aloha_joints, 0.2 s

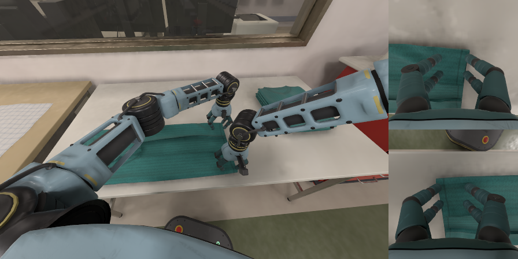R joints 133 6 -140 115 -53 41 141, 380 -53 35, 0 0 -100, -35 94 0, 40, tips 19 -28 131, 19 28 131, -19 28 131, -19 -28 131. L joints 80 2 -80 50 -104 91 -23, 573 18 35, 0 0 -100, 34 -94 0, 40, tips 19 28 131, 19 -28 131, -19 -28 131, -19 28 131. Torso joints 565. Base. Head 15 50. Camera 128 20 510, 62 17 -77, 26 -97 0
[1.392, 0.041, -1.389, 0.873, -1.822, 1.585, -0.406, 0.36, 0.019, 0.028, 0.131, 0.019, -0.028, 0.131, -0.019, -0.028, 0.131, -0.019, 0.028, 0.131, 2.321, 0.102, -2.447, 2.000, -0.917, 0.719, 2.454, 0.36, 0.019, -0.028, 0.131, 0.019, 0.028, 0.131, -0.019, 0.028, 0.131, -0.019, -0.028, 0.131, 0.565, 0.000, 0.000, 0.000, 0.262, 0.873]

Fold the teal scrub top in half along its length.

[1.366, 0.036, -1.403, 0.862, -1.833, 1.554, -0.410, 0.36, 0.019, 0.028, 0.131, 0.019, -0.028, 0.131, -0.019, -0.028, 0.131, -0.019, 0.028, 0.131, 2.290, 0.071, -2.474, 1.992, -0.941, 0.674, 2.473, 0.36, 0.019, -0.028, 0.131, 0.019, 0.028, 0.131, -0.019, 0.028, 0.131, -0.019, -0.028, 0.131, 0.565, 0.000, 0.000, 0.000, 0.260, 0.872]
